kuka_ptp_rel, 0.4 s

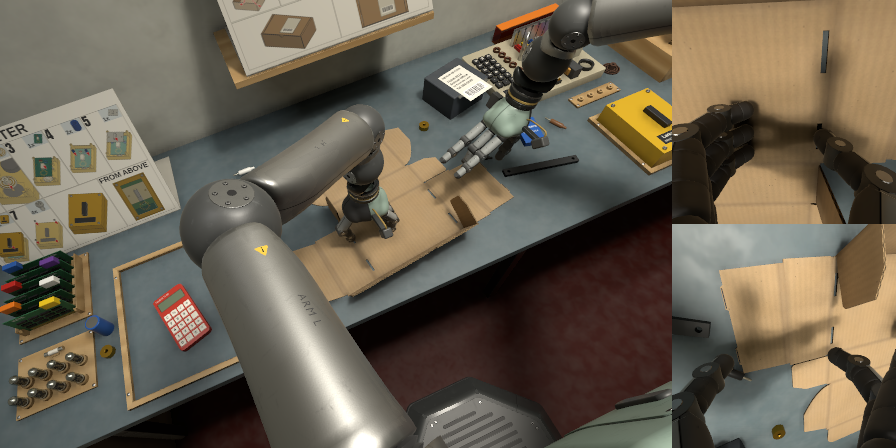R joints 100 35 -126 83 -48 24 45, 594 -198 82, -2 31 -95, -12 94 31, 87, tips 0 -57 145, 23 101 131, 0 48 147, -23 103 129. L joints 86 15 -111 75 -67 2 61, 576 92 20, 0 0 -100, 0 100 0, 55, tips 0 37 145, 23 -35 146, 0 -36 146, -23 -35 146. Torso joints 756. Base. Camera 179 243 763, 51 -11 -85, -38 -92 -11

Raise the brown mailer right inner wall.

R: PTP_REL {A1 -1.03, A2 -0.04, A3 1.54, A4 -0.83, A5 -2.19, A6 -0.80, A7 -1.09}
R: GRIP(59.5)
R: SET_thumb({thumb_x 0.0, thumb_y 9.8, thumb_z -1.7})
R: SET_middle({middle_x 0.0, middle_y -14.1, middle_z -15.2})
L: PTP_REL {A1 0.14, A2 0.07, A3 0.06, A4 0.18, A5 -0.11, A6 0.03, A7 0.08}
L: GRIP(56.8)
SET_torso({t1 -1.3})
